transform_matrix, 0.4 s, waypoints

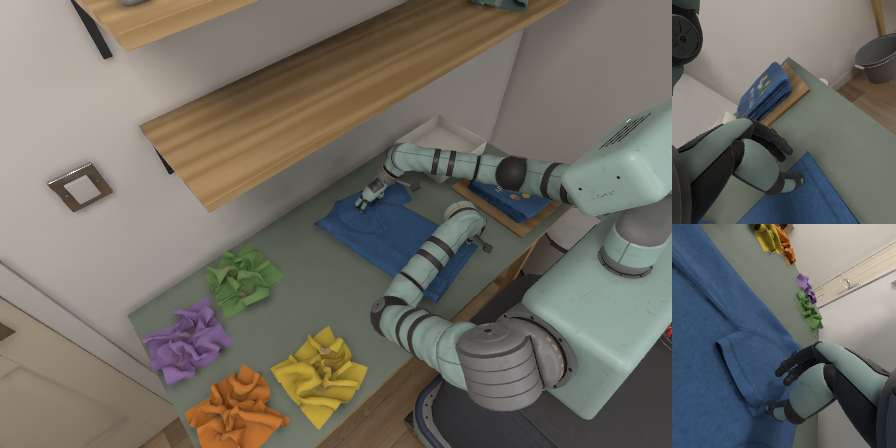R 641 -4 815, 23 1 -97, 11 99 3, 30, tips 10 18 103, 20 61 106, 2 59 105. L 352 -140 818, 0 0 -100, -20 98 0, 26, tips 13 -20 105, 18 -58 106, 3 -58 105. Base. Camera 53 510 1720, 52 -34 -78, -62 -78 -7
right matrix: -0.968 0.112 0.225 0.641 0.117 0.993 0.008 -0.004 -0.223 0.034 -0.974 0.815; gripper: 0.030; thumb: 0.010 0.018 0.103; index: 0.020 0.061 0.106; middle: 0.002 0.059 0.105
left matrix: -0.979 -0.202 0.003 0.352 -0.202 0.979 0.000 -0.140 -0.003 0.000 -1.000 0.818; gripper: 0.026; thumb: 0.013 -0.020 0.105; index: 0.018 -0.058 0.106; middle: 0.003 -0.058 0.105
base: 0.000 0.000 0.000

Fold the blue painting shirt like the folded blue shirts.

right matrix: -0.968 0.112 0.226 0.641 0.117 0.993 0.007 -0.005 -0.224 0.033 -0.974 0.797; gripper: 0.028; thumb: 0.013 0.019 0.104; index: 0.018 0.060 0.106; middle: 0.004 0.060 0.105
left thumb: 0.013 -0.019 0.105
